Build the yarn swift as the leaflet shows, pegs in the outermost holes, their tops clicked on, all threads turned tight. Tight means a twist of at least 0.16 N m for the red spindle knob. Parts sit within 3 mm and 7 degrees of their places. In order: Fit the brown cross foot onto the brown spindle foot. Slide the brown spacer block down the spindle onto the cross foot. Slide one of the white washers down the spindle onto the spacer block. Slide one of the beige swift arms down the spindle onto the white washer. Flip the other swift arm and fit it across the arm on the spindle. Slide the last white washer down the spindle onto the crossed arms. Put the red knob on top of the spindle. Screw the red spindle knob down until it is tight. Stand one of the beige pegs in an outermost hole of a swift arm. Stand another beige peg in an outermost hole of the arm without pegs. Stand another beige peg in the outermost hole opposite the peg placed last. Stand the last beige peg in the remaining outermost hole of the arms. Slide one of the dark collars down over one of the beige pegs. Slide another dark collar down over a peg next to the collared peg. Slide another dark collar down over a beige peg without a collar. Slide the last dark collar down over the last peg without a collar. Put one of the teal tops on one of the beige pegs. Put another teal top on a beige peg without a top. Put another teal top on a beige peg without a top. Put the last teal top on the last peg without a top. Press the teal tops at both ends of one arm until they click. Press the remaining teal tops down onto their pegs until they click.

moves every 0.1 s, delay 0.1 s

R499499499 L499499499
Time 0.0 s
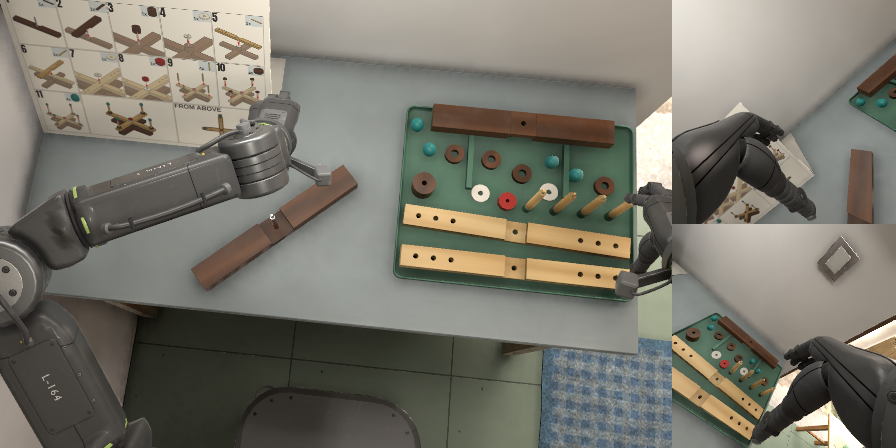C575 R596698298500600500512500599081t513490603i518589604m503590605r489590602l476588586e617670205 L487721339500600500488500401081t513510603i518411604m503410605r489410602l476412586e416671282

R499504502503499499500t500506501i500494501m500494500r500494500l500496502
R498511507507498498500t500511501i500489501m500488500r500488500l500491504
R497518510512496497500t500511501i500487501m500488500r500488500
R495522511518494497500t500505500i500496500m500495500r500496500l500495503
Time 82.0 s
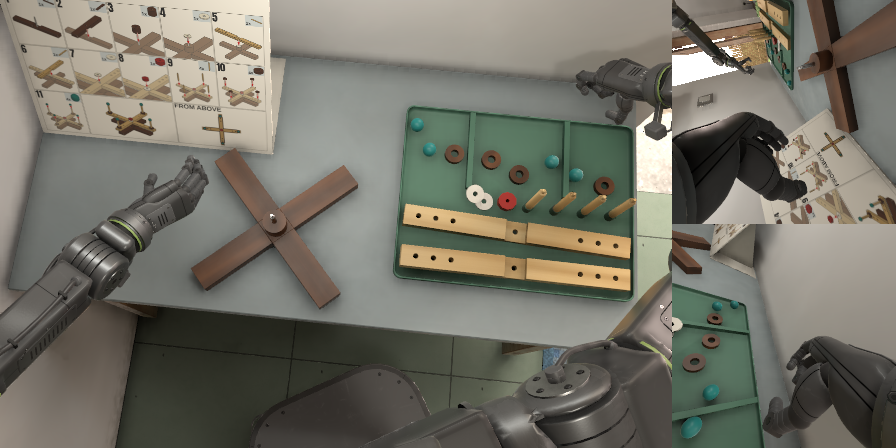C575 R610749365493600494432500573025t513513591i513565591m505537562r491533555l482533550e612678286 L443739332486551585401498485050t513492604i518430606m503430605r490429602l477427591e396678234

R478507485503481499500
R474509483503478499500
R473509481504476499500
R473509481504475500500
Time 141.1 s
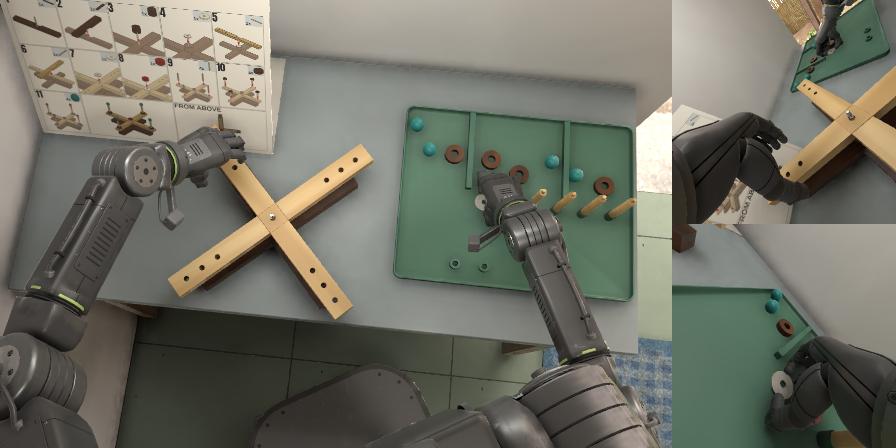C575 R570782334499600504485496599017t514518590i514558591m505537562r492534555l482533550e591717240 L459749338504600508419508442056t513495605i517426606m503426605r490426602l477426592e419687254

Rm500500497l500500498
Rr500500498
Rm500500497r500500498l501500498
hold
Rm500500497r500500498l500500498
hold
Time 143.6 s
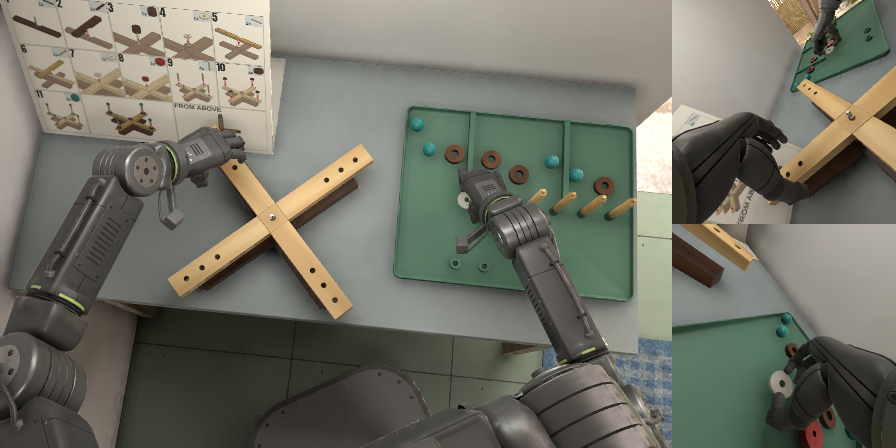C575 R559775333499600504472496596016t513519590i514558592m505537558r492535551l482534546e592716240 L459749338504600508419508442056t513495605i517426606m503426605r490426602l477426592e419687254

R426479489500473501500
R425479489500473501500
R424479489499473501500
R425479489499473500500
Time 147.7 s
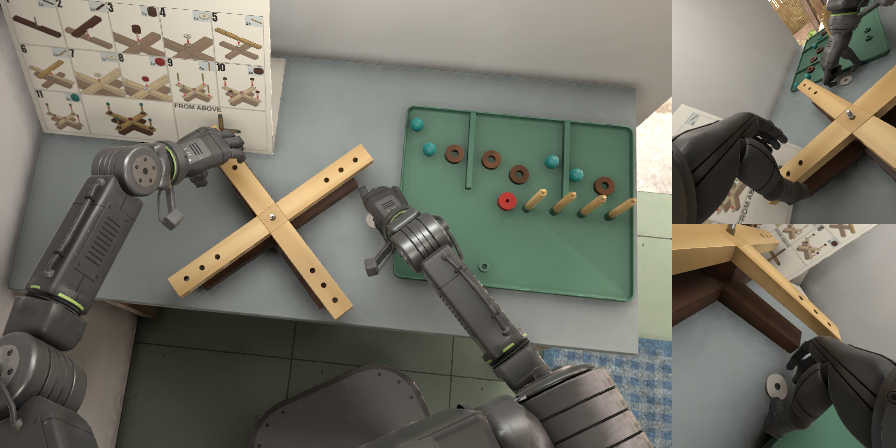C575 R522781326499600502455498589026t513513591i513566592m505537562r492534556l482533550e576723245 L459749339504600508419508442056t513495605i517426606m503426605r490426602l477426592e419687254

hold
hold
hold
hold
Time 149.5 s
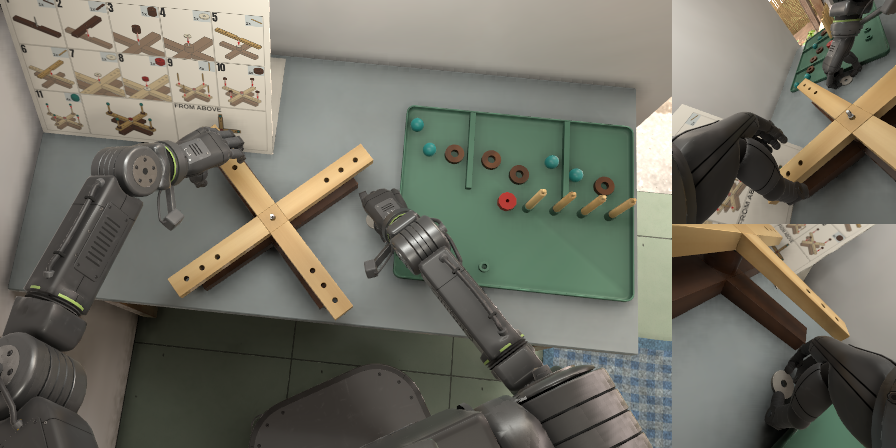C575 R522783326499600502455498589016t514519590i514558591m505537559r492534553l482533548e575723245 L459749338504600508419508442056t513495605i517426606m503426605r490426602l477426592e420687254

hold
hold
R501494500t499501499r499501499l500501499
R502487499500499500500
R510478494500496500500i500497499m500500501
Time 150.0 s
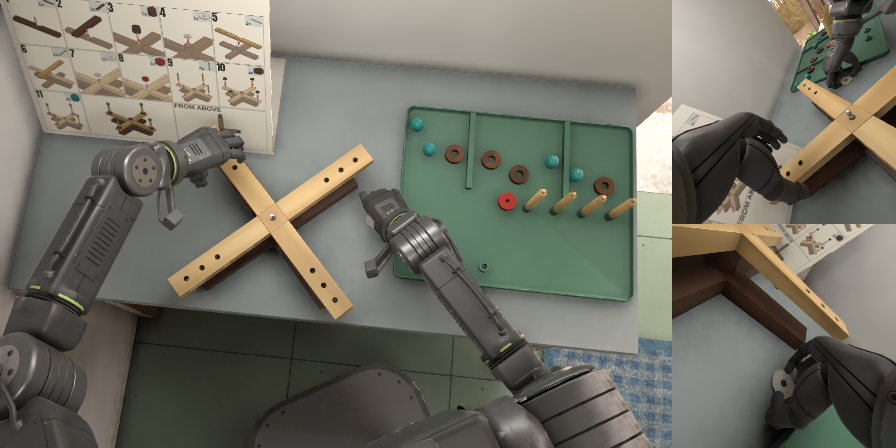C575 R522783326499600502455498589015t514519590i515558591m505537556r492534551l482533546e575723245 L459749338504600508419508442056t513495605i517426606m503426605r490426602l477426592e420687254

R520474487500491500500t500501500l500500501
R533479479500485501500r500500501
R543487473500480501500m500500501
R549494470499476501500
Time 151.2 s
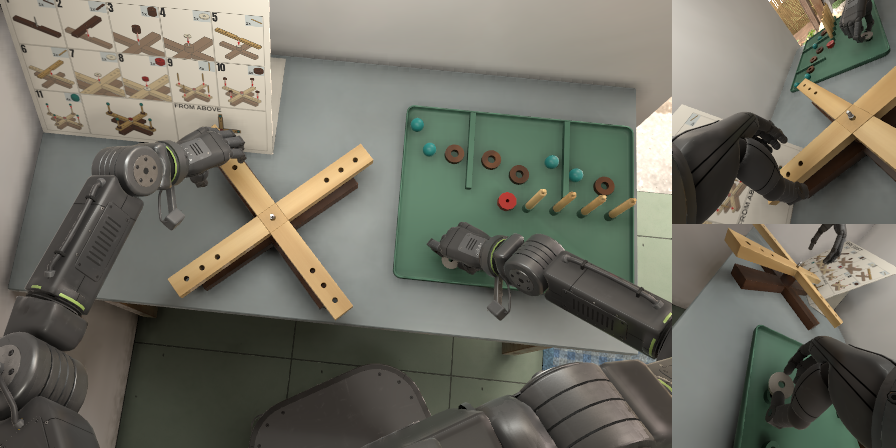C575 R554778307498600501415498553015t514520591i514557592m505537558r491534552l482533547e619691254 L459749339504600508419508442056t513495605i517426606m503426605r490426602l477426592e420687254

hold
hold
hold
hold
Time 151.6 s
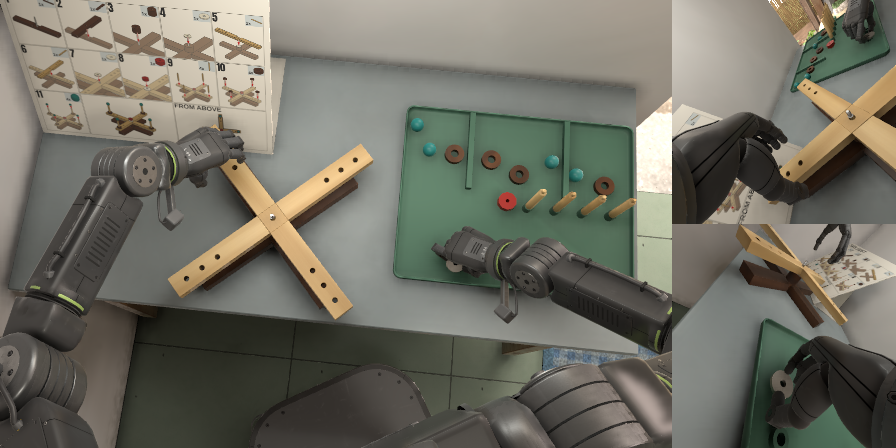C575 R555780306498600501414497551015t514520590i514558591m505537558r491534552l482533547e620690257 L459749338504600508419508442056t513495605i517426606m503426605r490426602l477426592e420687254

R500499499500500500500
hold
hold
R500500499
R500499499
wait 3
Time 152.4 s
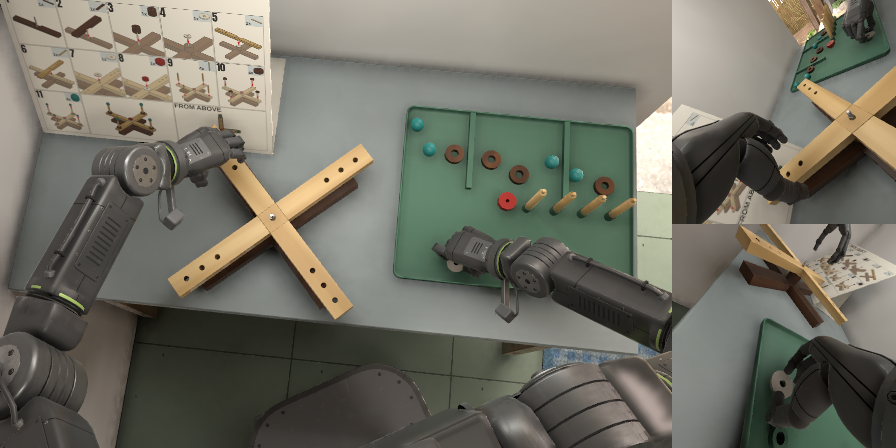C575 R556780306498600501414497551015t514520591i514557592m505537558r491534552l482533547e620689257 L459749339504600508419508442056t513495605i517426606m503426605r490426602l477426592e420687254

Rm500500501
Ri500499500
Rt500499500i500501500m500500499
Rm500500499
Rt500498500i500502500
Rt500497500i500503500
Rt499496500i499504500
Ri499504500m500500502r500500502l500500501
Rm500500503
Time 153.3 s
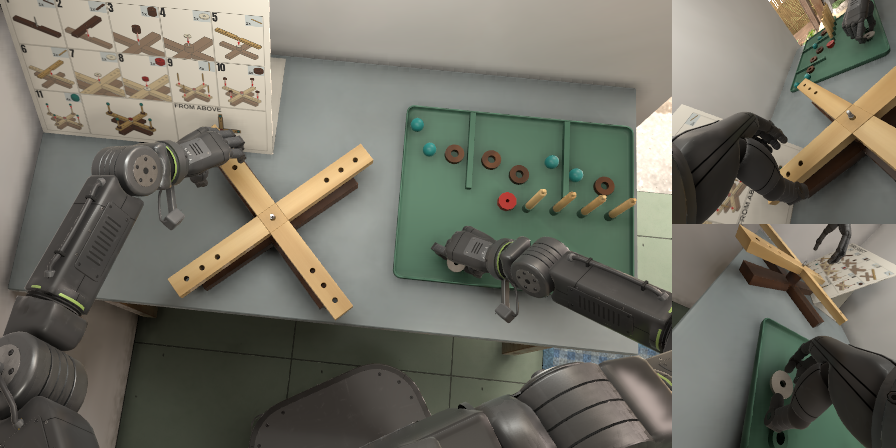C575 R556780306498600501414497551020t514516591i514561592m505537558r491534552l482533547e620689257 L459749339504600508419508442056t513495605i517426606m503426605r490426602l477426592e420687254

Rm500500503l500500501
Rm500500502r500500502l500500501
Rm500500502l500500501
Rl500500501
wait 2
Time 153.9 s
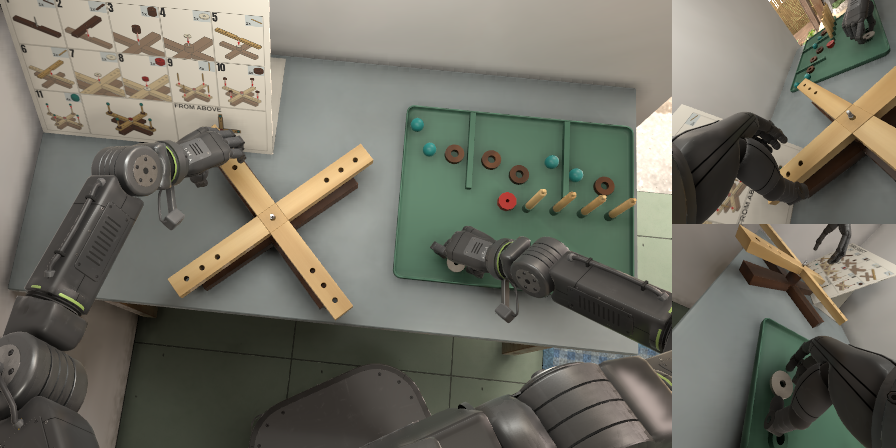C575 R556780306498600501414497551023t513515591i513563592m505537562r492534555l482533549e620689257 L459749339504600508419508442056t513495605i517426606m503426605r490426602l477426592e420687254

R500503499l501500501
R500506498
R500506498500500499500
hold
hold
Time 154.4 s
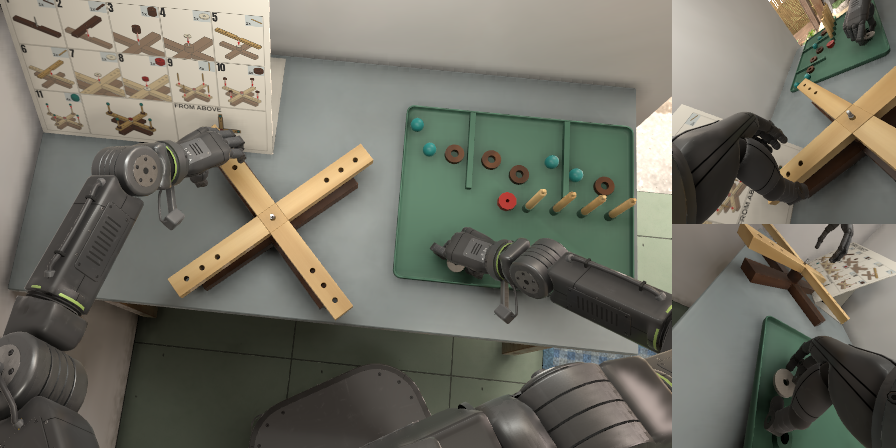C575 R556781306498600501414498551023t513515591i513563592m505537562r492534555l482533550e619690257 L459749339504600508419508442056t513495605i517426606m503426605r490426602l477426592e420687254

hold
hold
R499498499t501505500i501495500
R499496499
Ri501495500
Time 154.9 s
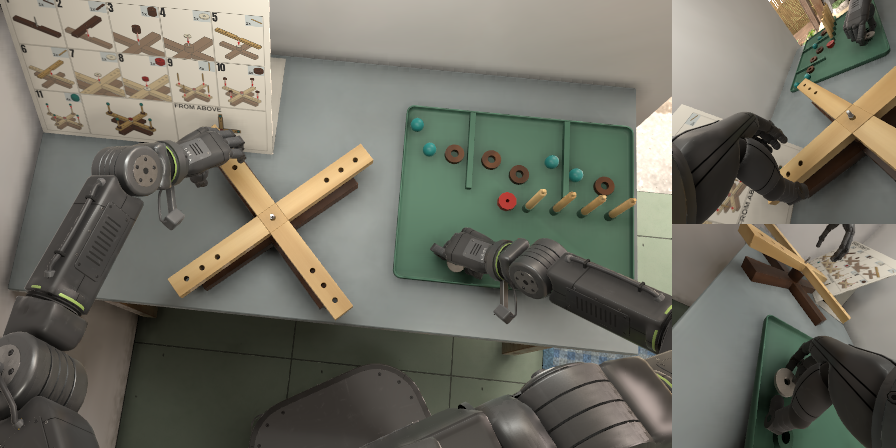C575 R556781306498600501414498551019t513517591i514561592m505537562r492534555l482533550e619691256 L459749339504600508419508442056t513495605i517426606m503426605r490426602l477426592e420687254

R500497499t500503500i500495500
Rt500498499i500499499
Rt500501499i500497498m500500498r500500498l500500498
Rt500503499m500500497
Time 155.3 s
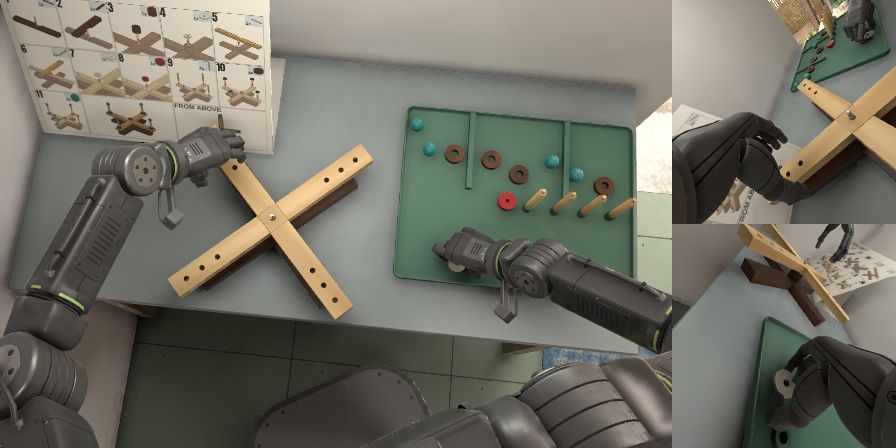C575 R556781306498600501414498551017t514518590i514558592m505537562r492534555l482533550e619690256 L459749339504600508419508442056t513495605i517426606m503426605r490426602l477426592e420687254

Rt500504499i500496499r500500497l500500498
Rt501504499i501496499m500500497l501500498
Ri501495499r500500498
Rt500502499i500496499l500500499
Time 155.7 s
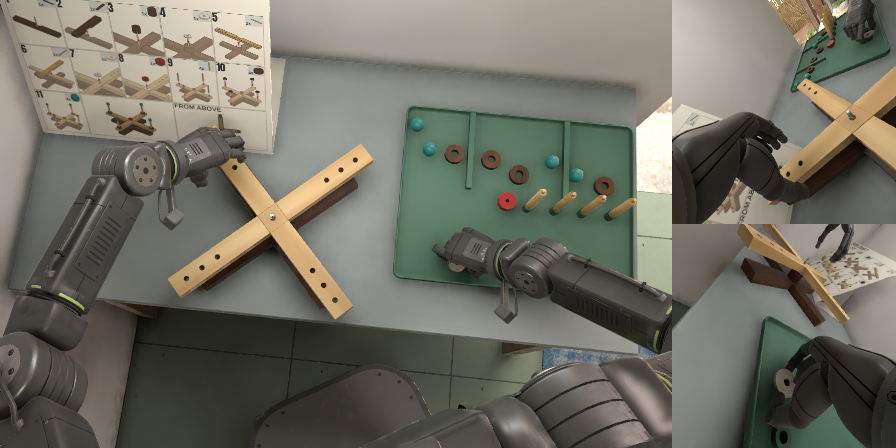C575 R556781306498600501414498551015t514520590i514558591m505537559r492534552l482533547e619690256 L459749339504600508419508442056t513495605i517426606m503426605r490426602l477426592e420687254

Rt500501500i500499500m500500501r500501500l500500501
Rt499499500i500501500r500500501
Rt499498500l500500501
Rt499497500i500501500
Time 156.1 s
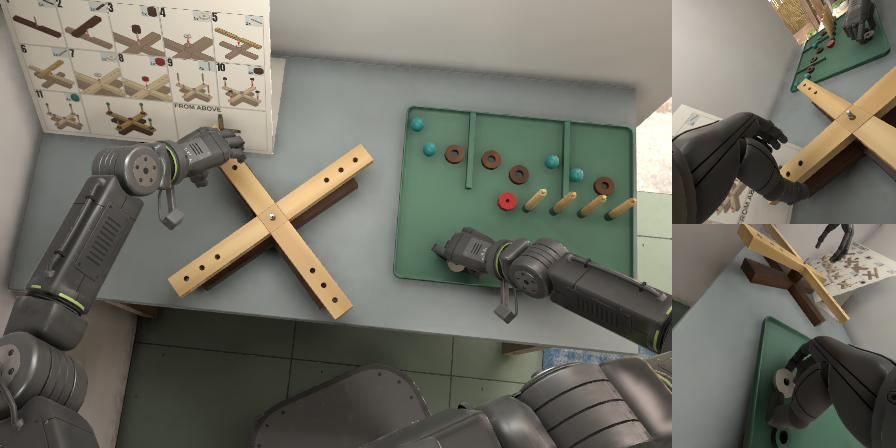C575 R556781306498600501414498551016t514519590i514559592m505537559r492534553l482533548e619690256 L459749339504600508419508442056t513495605i517426606m503426605r490426602l477426592e420687254

Rt500497500i500502500
hold
Ri500503500m500500502r500500501l500500501
Rr500500502
Rm500500502l500500501
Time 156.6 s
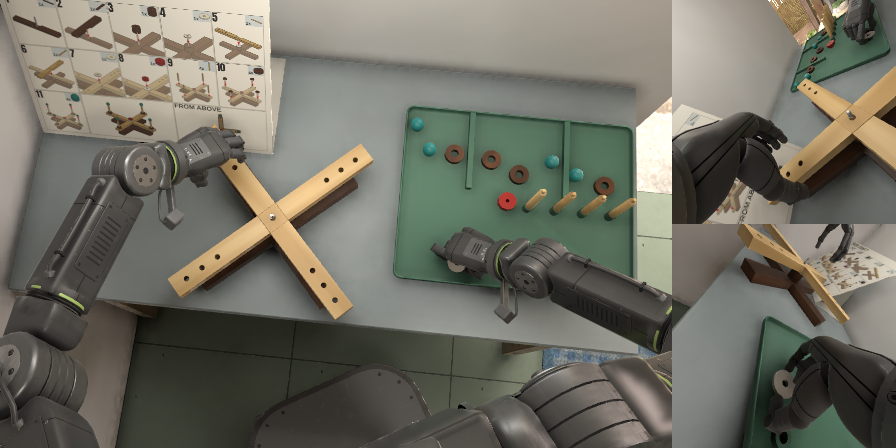C575 R556781306498600501414498551021t514516590i514562592m505537560r492534553l482533548e619690256 L459749339504600508419508442056t513495605i517426606m503426605r490426602l477426592e420687254

Rl500500501
Rm500500501r500500501
hold
Rm500500501
hold
Rt500503500i500497500
Rt500505500i500495500
Ri500495500
Rt500503500i500495500
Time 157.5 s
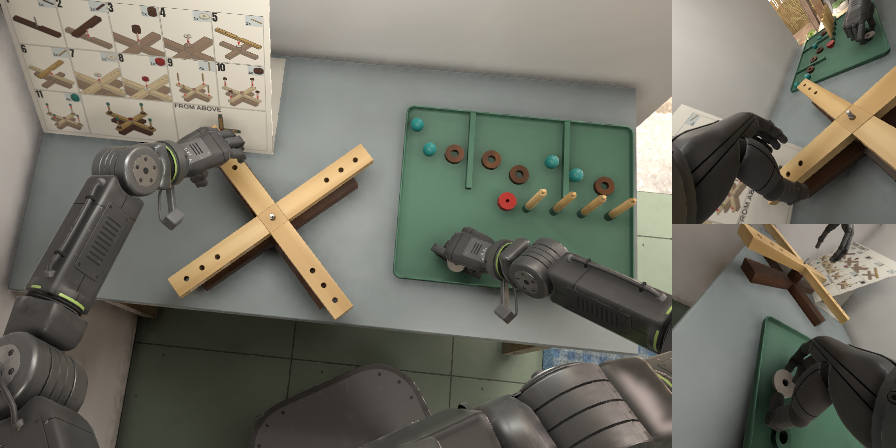C575 R556781306498600501414498551017t514519590i514559592m505537562r492534555l482533550e619690256 L459749339504600508419508442056t513495605i517426606m503426605r490426602l477426592e420687254

Rt500499500i500498499
Rt500502499i501496498m500500498r500500498l501500499
Rm500500497l501500498
Rt501505499i501496499r500500497
Rm500500497l500500498
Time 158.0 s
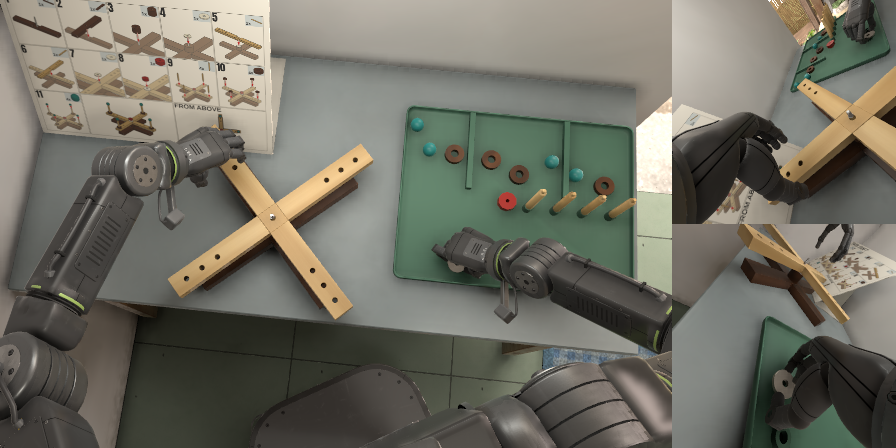C575 R556781306498600501414498551015t514519590i514558591m505537561r492534554l482533549e619690256 L459749339504600508419508442056t513495605i517426606m503426605r490426602l477426592e420687254

Ri500495499r500500498l500500498
Rm500500497r500500498
Rr500500498l500501498
hold
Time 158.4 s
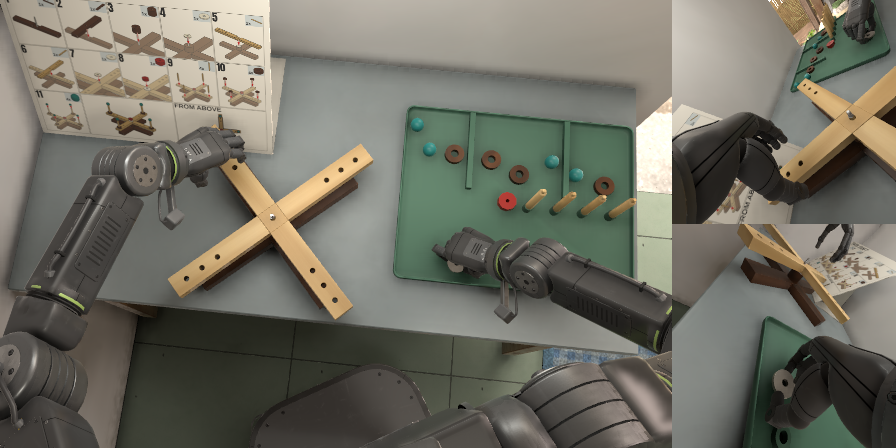C575 R556781306498600501414498551015t514520591i514557592m505537557r492534551l482533546e619690256 L459749339504600508419508442056t513495605i517426606m503426605r490426602l477426592e420687254

R499498499m500500498r500501498
R498490500
R493480500
R479473504497498502500
R462470508494496503500
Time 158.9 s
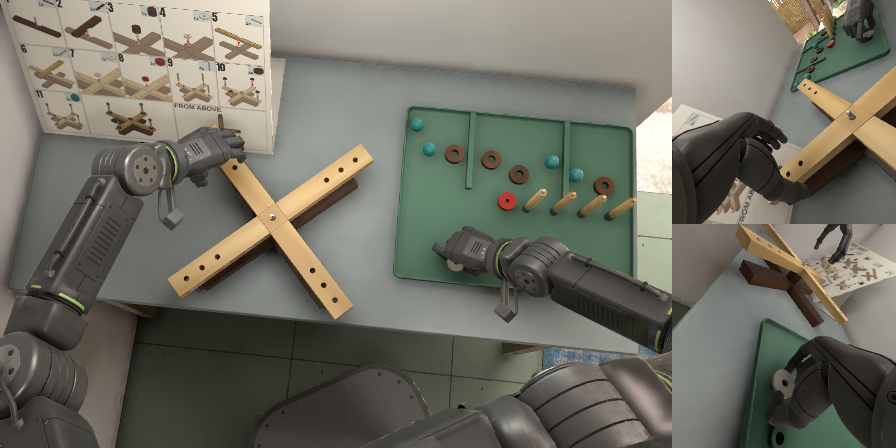C575 R555779306498600501414498551015t515520591i514558592m505537555r492535549l482534545e620689256 L459749339504600508419508442056t513495605i517426606m503426605r490426602l477426592e420687254

R447472513489495506500
R439476514484494508500
R435478516482494510500
R432480516481493510500
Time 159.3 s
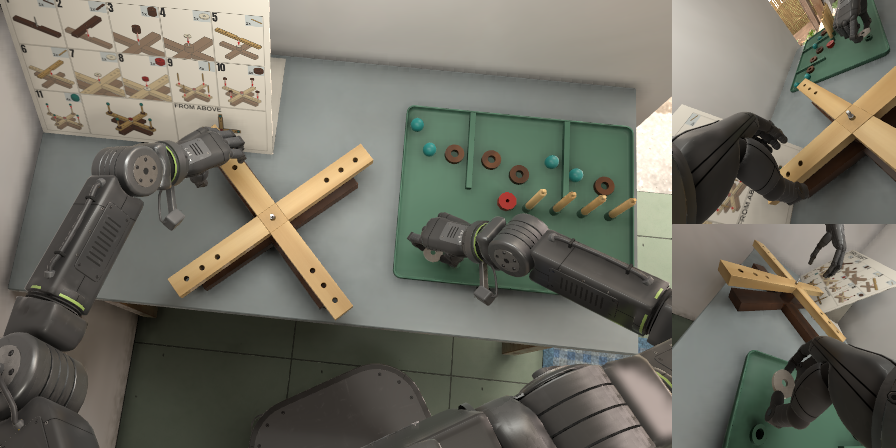C575 R542771309494599491412499548015t515520591i514558592m505537555r492535549l482534545e616692262 L459749339504600508419508442056t513495605i517426606m503426605r490426602l477426592e420687254

R430479515485493508500 L500499498
R429479514490492505500
R428479513499493501500
R428480513507493497500
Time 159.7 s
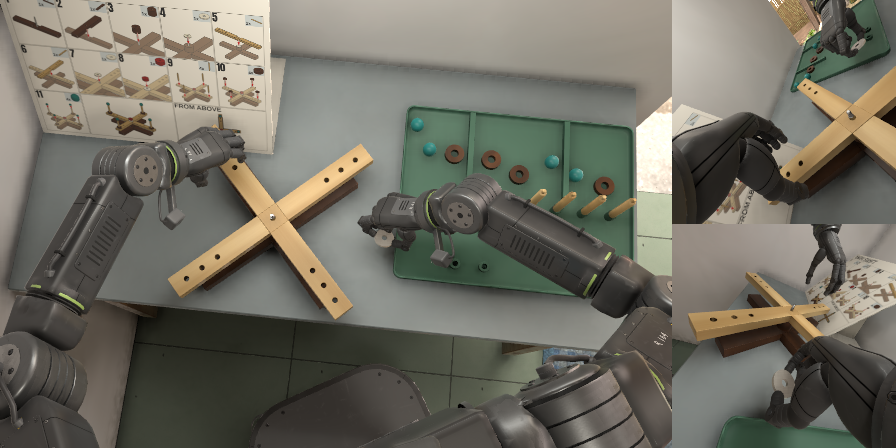C575 R521765314487595473409499542015t515520591i514558592m505537555r492535549l482534545e603702272 L459749339504600508419508442056t513495605i517426606m503426605r490426602l477426592e419687254

R428480512515494494500
R430481511520494492500t499504498r500501499l500501499
R430482511520494493500
R433485511519494494500
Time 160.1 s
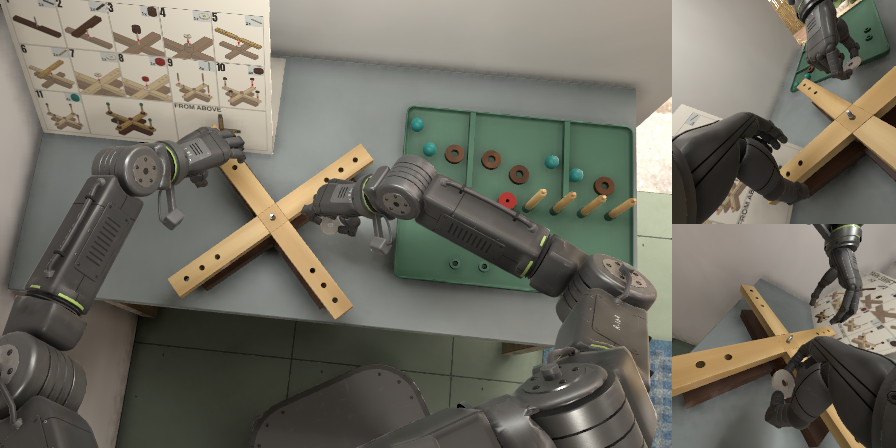C575 R499759318493598482406500535015t514520591i514558592m505537555r492535549l482534545e587709280 L459749339504600508419508442056t513495605i517426606m503426605r490426602l477426592e419687254

R445492509513495496500
R459500506509497498500
R477504503504498499500
R489503501
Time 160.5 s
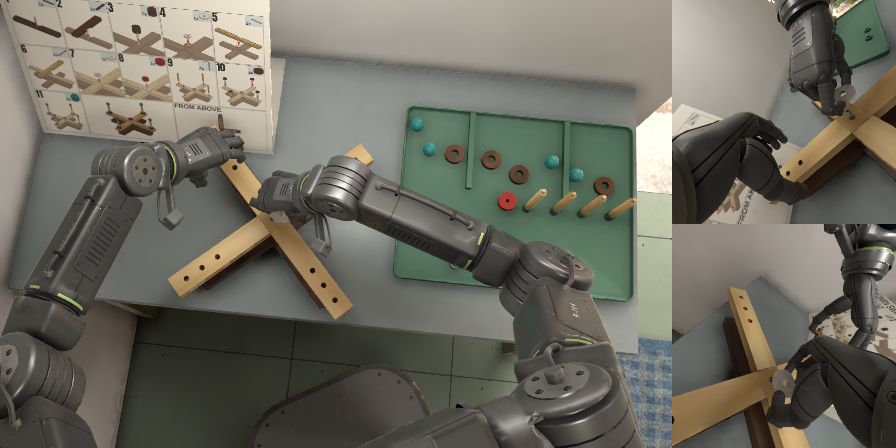C575 R481756322500600498404500529014t514520590i514558592m505537555r492536548l482535544e571712285 L459749339504600508419508442056t513495605i517426606m503426605r490426602l477426592e419687254

hold
hold
hold
R500503499501500501500
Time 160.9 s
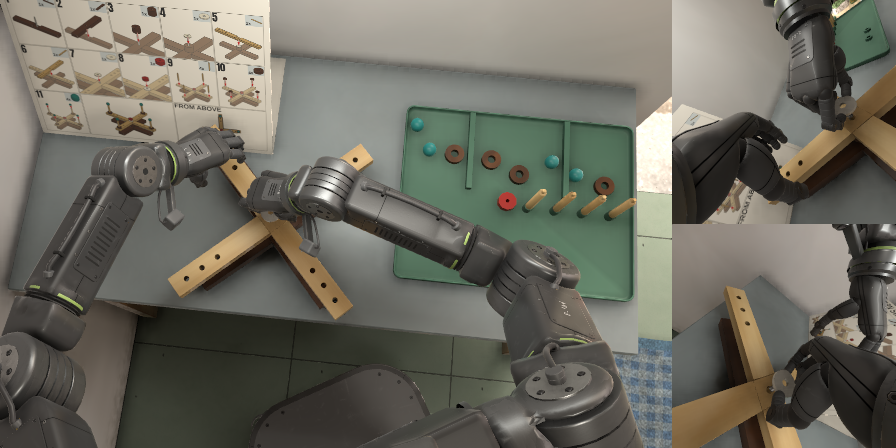C575 R478757322500600499404500528014t514520590i514558592m505537555r492536548l482535544e568712285 L459749338504600508419508442056t513495605i517426606m503426605r490426602l477426592e419687254

R500506499501500502500
R501510498
R501513498501500502500
R501513498
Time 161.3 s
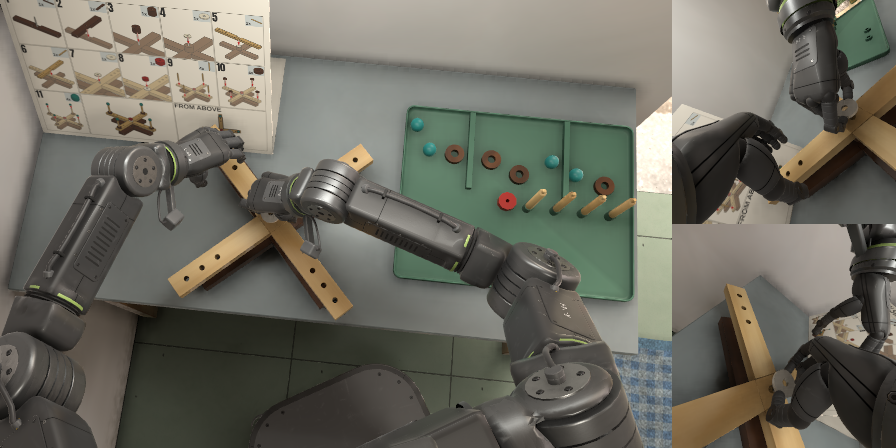C575 R478759322498600500404498528014t514520590i514558592m505537555r492536548l482535544e568712284 L459749338504600508419508442056t513495605i517426606m503426605r490426602l477426592e419687254

R500511499
hold
hold
hold
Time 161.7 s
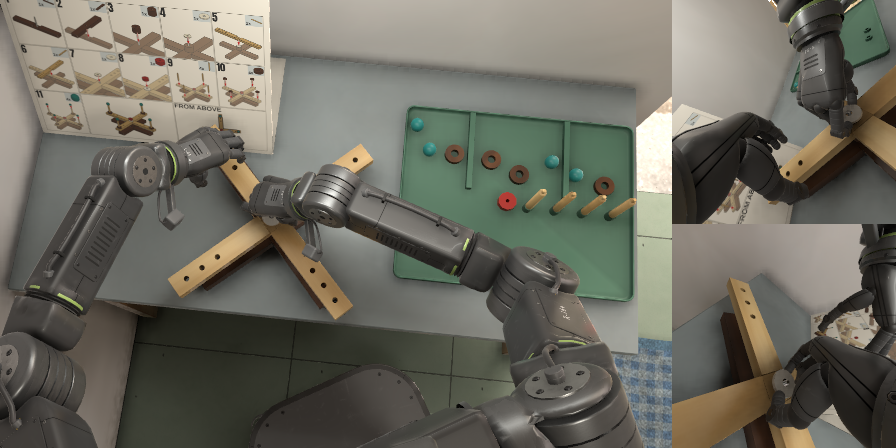C575 R478763322497600501404497528014t514520590i514558592m505537555r492536548l482535544e568713283 L459749339504600508419508442056t513495605i517426606m503426605r490426602l477426592e419687254

hold
R501501499
R501502499501500501500
R501504500
hold
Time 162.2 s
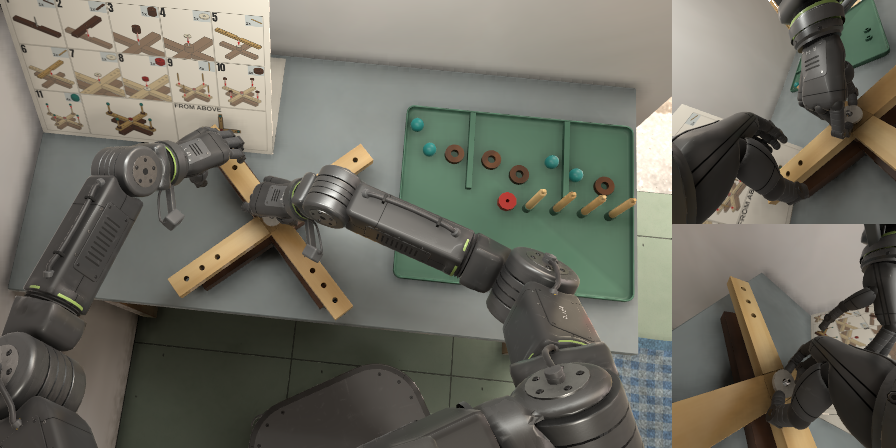C575 R478763322497600501404497528014t514520590i514558592m505537555r492536548l482535544e568713283 L459749339504600508419508442056t513495605i517426606m503426605r490426602l477426592e419687254

R501502499
hold
hold
R500500499501500499500
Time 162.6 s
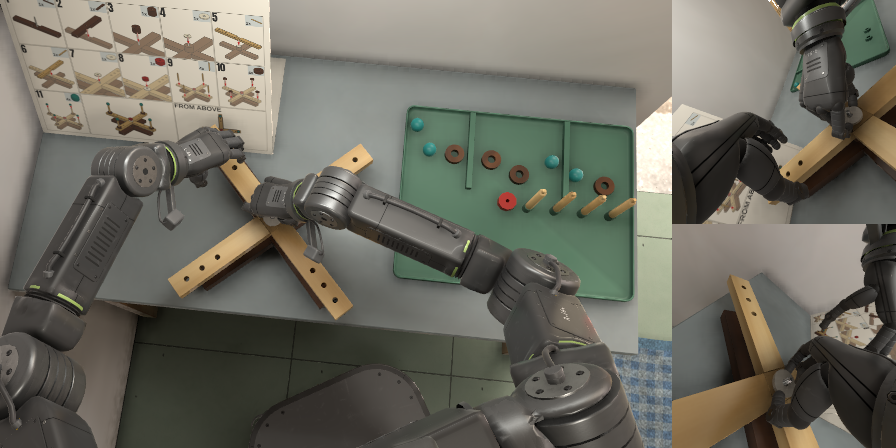C575 R478764322496600501404496528014t514520590i514558592m505537555r492536548l482535544e568713283 L459749338504600508419508442056t513495605i517426606m503426605r490426602l477426592e419687254

R500500499502500499500
hold
hold
hold
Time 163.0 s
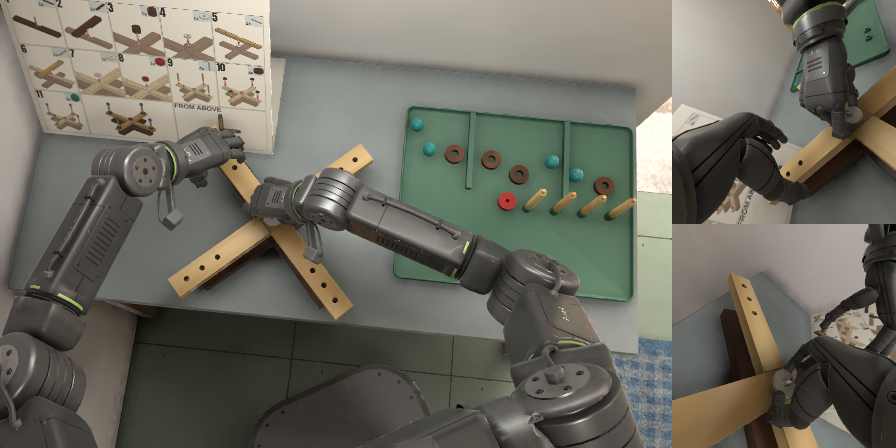C575 R478764322497600503404496528014t514520590i514558592m505537555r492536548l482535544e568713282 L459749338504600508419508442056t513495605i517426606m503426605r490426602l477426592e419687254

hold
Lt500501500
Lt500504500i499496500m500509498r500506499l501502501
Lt499509500i497490500m501529483r500523492l502515501
Lt500513499i496487499m502534468r501538472l505536490
Lt500511499i497490498m502524465r502532460l505539469
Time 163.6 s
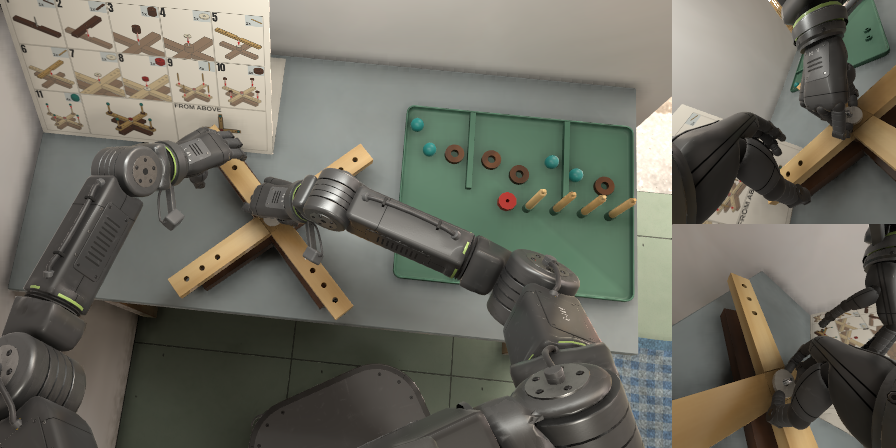C575 R478764322497600503404496528014t514520590i514558592m505537555r492536548l482535544e568714282 L459749338504600508419508442056t512501605i515418606m504448595r490442597l479437593e419687254

Lt500507499r502516467l502523460
Lr500503482l500504472
Lm500501495r500500493l500499489
Lm500500496r500499496l501499496
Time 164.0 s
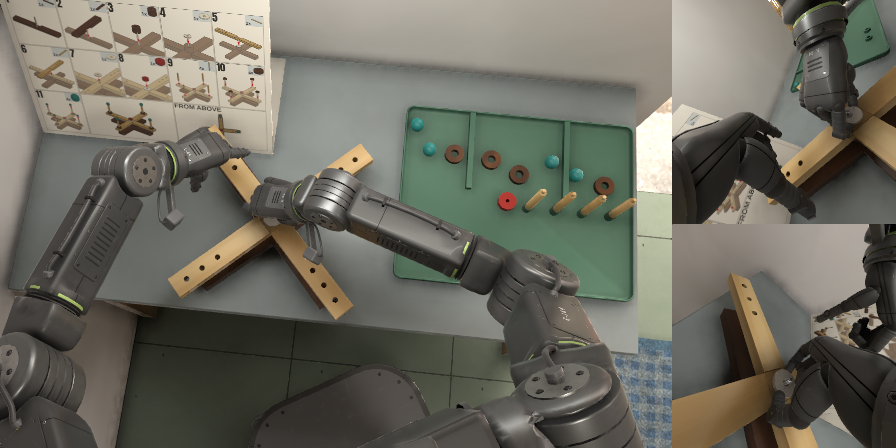C575 R478764322497600503404496528014t514520590i514558592m505537555r492536548l482535544e568714282 L459749338504600508419508442060t513510603i513411604m505464566r491467558l482468553e419687254

Rt500501500i500497499 Lr501500498l501500498
Rt499500500i500499500 Lr500500499
Rt500499500i500501500 Ll500500499
Rt500498500i500502500
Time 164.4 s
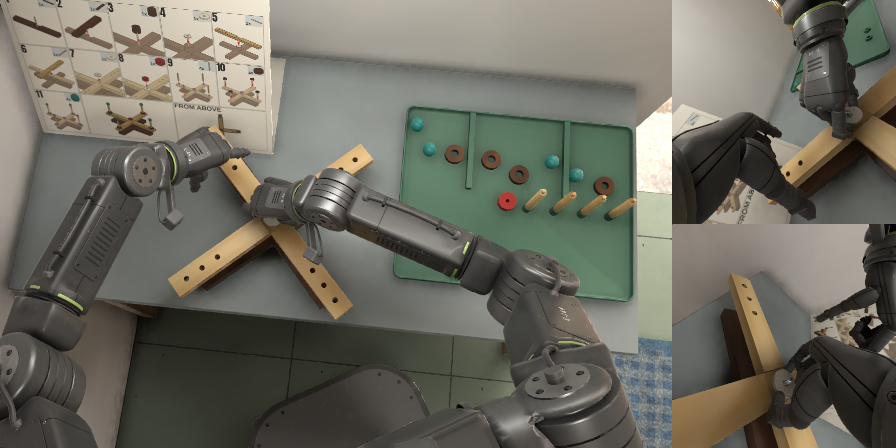C575 R478764322497600503404496528015t514520590i514558592m505537555r492536548l482535544e568714282 L459749338504600508419508442061t513511603i513411604m505463562r492466556l482467551e419687254

Rt500497500i500502500
Rt500497500i500503500
Rt499493501i499507500m500500503r500499502l500500501
Rt499493501i499508500m500500505r500499504l501498503
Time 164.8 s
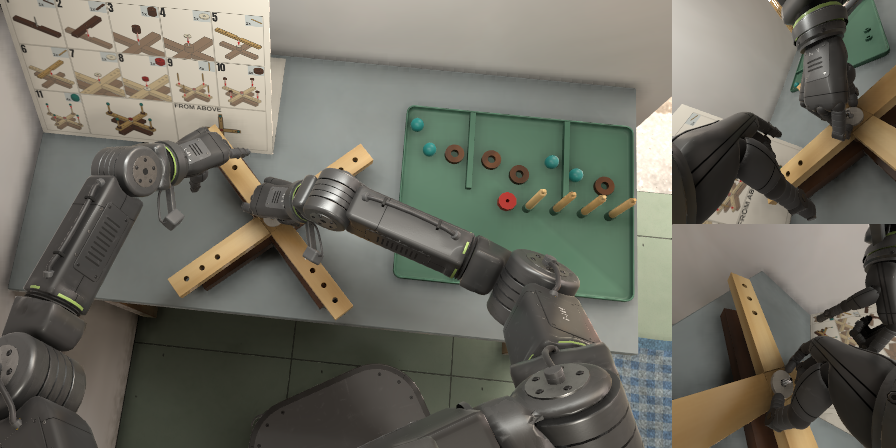C575 R478764322497600503404496528019t513517590i514561592m505537555r492535548l482535544e568714282 L459749338504600508419508442061t513511603i513411604m505463562r491467556l482467550e419687254

Rt499493500i499507499m500500505r500499503
Ri499503500m500500504l500499502
R501497499t500496500i500499500m500500503r500500502l500500501
R501492499t501497500l500500501
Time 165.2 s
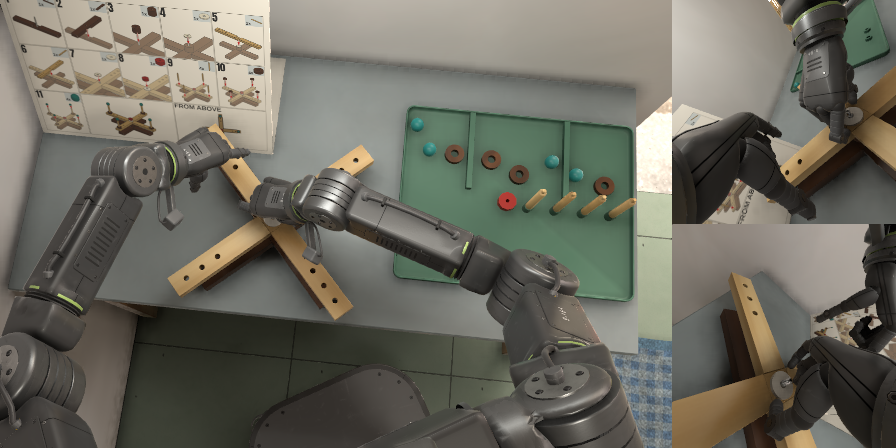C575 R478764322497600503404497528028t512511591i513568591m505537561r492534552l482533547e568713282 L459749338504600508419508442061t513511603i513411604m505463562r491467556l482467550e419687254

R501488499i500498500l500500501
R501485499t501502500r500500502l500500501
R500487499t501503500i500499500l500500501
R500491499t500503500l500500501
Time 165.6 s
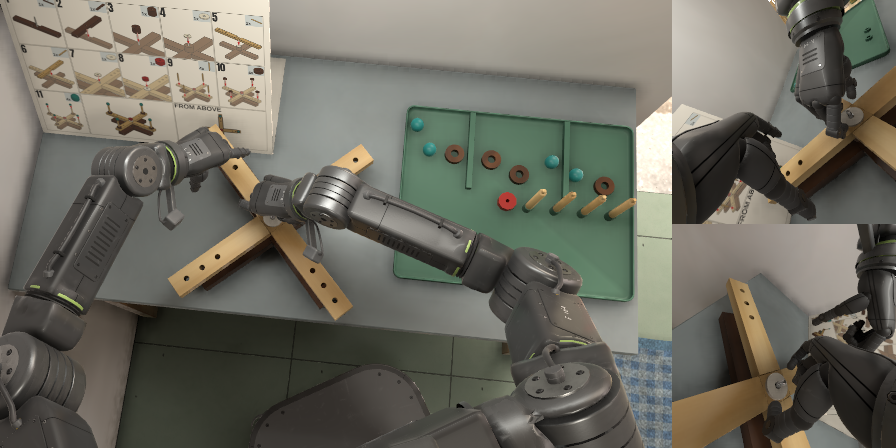C575 R479761322497600503404497528029t513510591i513566591m505537562r492534554l482533548e569713283 L459749339504600508419508442061t513511603i513411604m505463562r491467556l482467550e419687254

Rr500500501l500500501
Rl500500501
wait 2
Ri500501502m500500501
Rt501497506i501506508m499501510
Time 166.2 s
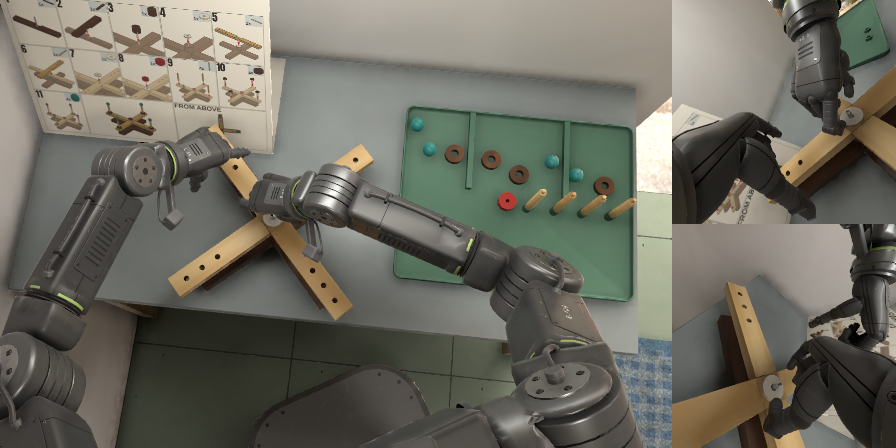C575 R478759322497600503404496528026t513513591i513566591m505537562r492534555l482533549e569713283 L459749339504600508419508442061t513511603i513411604m505463562r491467556l482467550e419687254

Rt502489512i502514513m499511529
Rt501482512i505519510m499537539
Rt499482506i505513504m501548530
Rm501539513
